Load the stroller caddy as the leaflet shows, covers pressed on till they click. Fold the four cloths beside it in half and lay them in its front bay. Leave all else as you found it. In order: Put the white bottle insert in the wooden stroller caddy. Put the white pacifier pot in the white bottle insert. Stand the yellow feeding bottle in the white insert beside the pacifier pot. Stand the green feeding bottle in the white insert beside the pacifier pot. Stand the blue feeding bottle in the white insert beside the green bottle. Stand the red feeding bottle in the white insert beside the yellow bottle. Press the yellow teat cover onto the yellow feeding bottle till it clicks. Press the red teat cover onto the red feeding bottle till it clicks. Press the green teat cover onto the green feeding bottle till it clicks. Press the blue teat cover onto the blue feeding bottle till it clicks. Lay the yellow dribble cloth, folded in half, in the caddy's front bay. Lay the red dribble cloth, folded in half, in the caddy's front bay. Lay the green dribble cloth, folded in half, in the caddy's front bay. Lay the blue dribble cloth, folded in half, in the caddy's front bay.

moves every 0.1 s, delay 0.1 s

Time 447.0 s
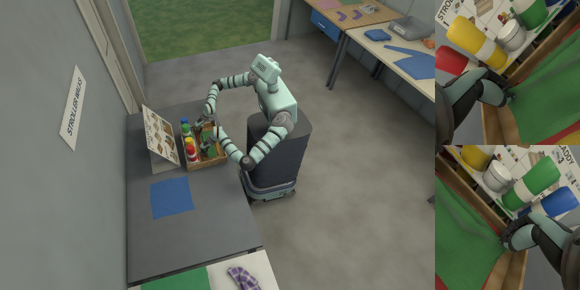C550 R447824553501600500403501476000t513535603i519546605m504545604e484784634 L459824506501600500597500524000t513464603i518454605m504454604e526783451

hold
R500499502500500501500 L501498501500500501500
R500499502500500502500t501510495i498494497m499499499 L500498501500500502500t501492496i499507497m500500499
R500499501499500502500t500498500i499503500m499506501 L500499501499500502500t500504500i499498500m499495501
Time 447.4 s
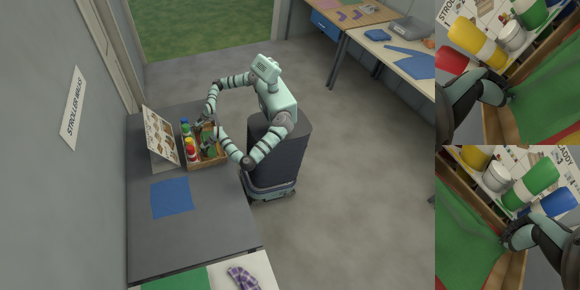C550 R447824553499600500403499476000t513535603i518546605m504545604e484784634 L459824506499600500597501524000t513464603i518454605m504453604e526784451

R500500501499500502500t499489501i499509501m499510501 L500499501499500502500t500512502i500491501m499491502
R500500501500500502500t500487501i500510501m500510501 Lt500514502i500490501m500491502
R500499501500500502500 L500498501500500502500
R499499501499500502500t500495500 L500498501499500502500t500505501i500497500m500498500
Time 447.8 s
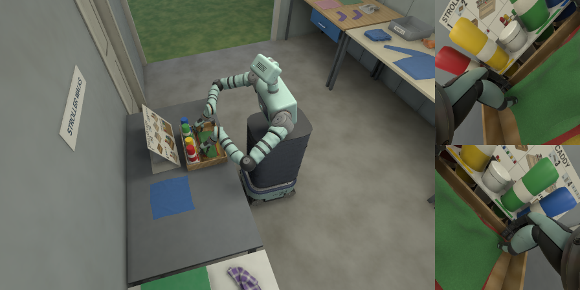C550 R447824553496600499403496476019t513524604i518555605m503555605e484785634 L458824505496600499597504524019t513476604i518445606m504444606e526784451

R500499501499500502500 L500499501499500502500t500501500
hold
hold
hold
R501493502 L502492502500500499500
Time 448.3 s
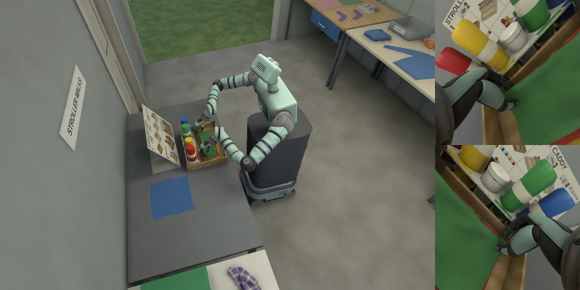C550 R446824553495600499403494476021t513522604i518556605m503556605e485785634 L458824505494600499597506524020t513477604i518444605m503444605e526784451

R503487502500500499500 L503486502
R504485502500500498500 L504484502500500499500
R503486501 L504485503501500498500
R502491501 L502491502
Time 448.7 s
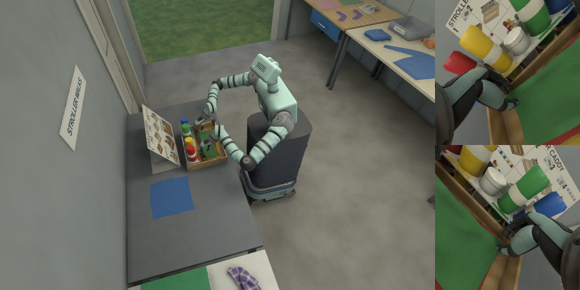C550 R447819554496600499403496476021t513522604i518556605m503556605e484782635 L460819506496600499597504524020t513477604i518444605m503444605e525781450

hold
hold
L501498502
hold
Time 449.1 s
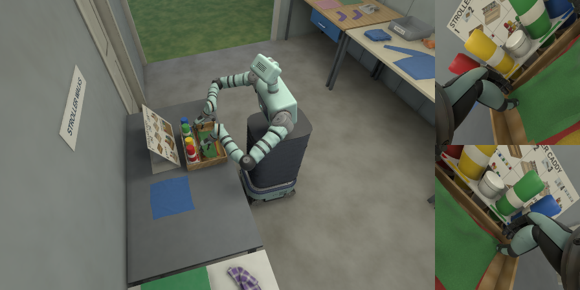C550 R448818553496600499403496476021t513522604i518556605m503556605e483782635 L460818506497600500597503524020t513477604i518444605m503444605e525781450

R502497502t500497500i500503500m500503500 L502497502t500503500i500497500m500497500
R509488504501500499500t500491500i500509500m500509500 L509488503t500508500i500492500m500492500
R516479505 L516478505t500512500i500488500m500488500
R519474506500500499500 L519473506499500499500
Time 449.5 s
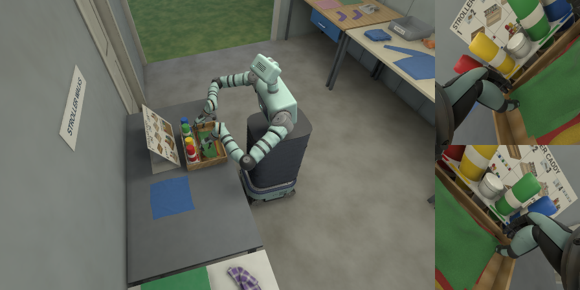C550 R451813554497600500403497476034t513516604i518563605m503563605e483779636 L463813507497600500597503524034t513484604i518437606m503437605e525778449

R520474506500500498500 L519474507
R518478506 L518477506500500499500
R516481506501500499500 L516480506
R515482505 L515482505500500499500
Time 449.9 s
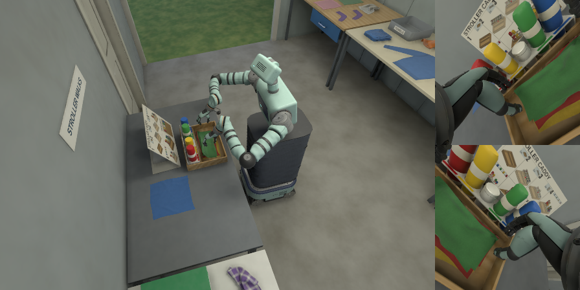C550 R459803556499600500403498476039t513513604i518565605m503565605e482772637 L471803509497600499597503524045t513489604i518432605m503432605e525771448

R516482505 L516482505500500498500
R516482506500500499500 L516482506
R515484505 L515483506
R509490504 L509489504
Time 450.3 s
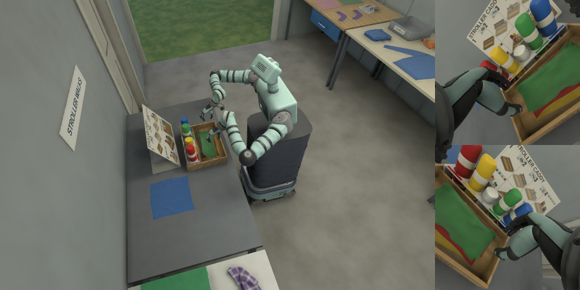C550 R466796558499600500403499476039t513513604i518565605m503565605e481765638 L478796510499600499597501524045t513490604i518432605m503432605e524763447

hold
hold
hold
R501499501
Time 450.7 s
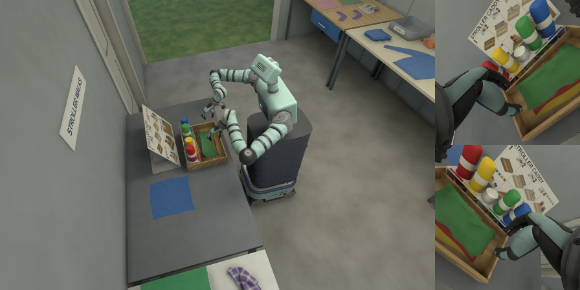C550 R466795558499600500403499476039t513513604i518565605m503565605e481764639 L478795510499600499597501524045t513490604i518432605m503432605e524762447

B501504499
B501511498
B502519497
B504527496
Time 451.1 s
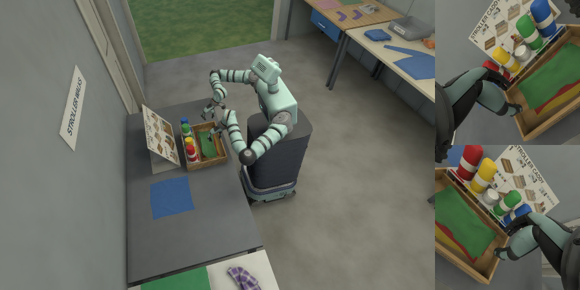C550 R467795555500600500403499476039t513513604i518565605m503565605e482764634 L478795507499600499597501524045t513490604i518432605m503432605e524762442

B505534495
B506541493
B506547492
B507552492
